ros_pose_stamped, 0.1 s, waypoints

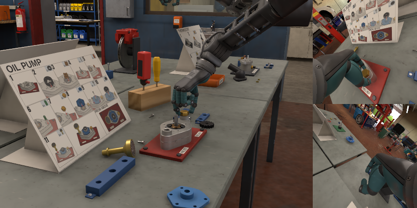R 441 -418 388, 1 -1 -100, 100 2 1, 13, tips 17 27 107, 17 67 108, 6 43 74, -10 41 66. L 366 425 82, 0 -1 -100, -84 -55 0, 20, tips 15 -22 125, 15 -71 126, 6 -43 74, -10 -40 66. Base. Camera 397 1468 417, 6 -96 -29, -100 -6 1
right_pose: {position: {x: 0.4407, y: -0.4177, z: 0.3880}, orientation: {x: 0.701, y: 0.713, z: 0.000, w: 0.004}}
right_gripper: {position: 0.0125}
right_thumb: {thumb_x: 0.0172, thumb_y: 0.0274, thumb_z: 0.1066}
right_index: {index_x: 0.0173, index_y: 0.0665, index_z: 0.1077}
right_middle: {middle_x: 0.0064, middle_y: 0.0433, middle_z: 0.0743}
right_ring: {ring_x: -0.0099, ring_y: 0.0405, ring_z: 0.0659}
left_pose: {position: {x: 0.3659, y: 0.4255, z: 0.0822}, orientation: {x: 0.879, y: -0.476, z: 0.005, w: 0.004}}
left_gripper: {position: 0.0197}
left_thumb: {thumb_x: 0.0149, thumb_y: -0.0225, thumb_z: 0.1246}
left_index: {index_x: 0.0152, index_y: -0.0712, index_z: 0.1256}
left_middle: {middle_x: 0.0064, middle_y: -0.0431, middle_z: 0.0740}
left_ring: {ring_x: -0.0102, ring_y: -0.0400, ring_z: 0.0662}
base: {forward: 0.0000, left: 0.0000, turn_left: 0.000}

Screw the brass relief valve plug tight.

right_pose: {position: {x: 0.4406, y: -0.4172, z: 0.3879}, orientation: {x: 0.701, y: 0.713, z: 0.000, w: 0.004}}
left_pose: {position: {x: 0.3676, y: 0.4285, z: 0.0824}, orientation: {x: 0.886, y: -0.463, z: 0.001, w: -0.001}}
left_gripper: {position: 0.0199}
left_thumb: {thumb_x: 0.0154, thumb_y: -0.0222, thumb_z: 0.1251}
left_index: {index_x: 0.0152, index_y: -0.0707, index_z: 0.1256}
left_middle: {middle_x: 0.0063, middle_y: -0.0436, middle_z: 0.0740}
left_ring: {ring_x: -0.0102, ring_y: -0.0400, ring_z: 0.0663}
